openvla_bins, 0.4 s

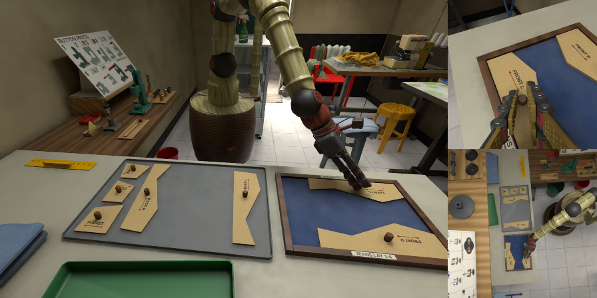R 397 91 624, 61 79 11, -48 48 -73, 14. Camera 470, -1 -84 -55

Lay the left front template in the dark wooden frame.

131 129 131 128 128 128 0
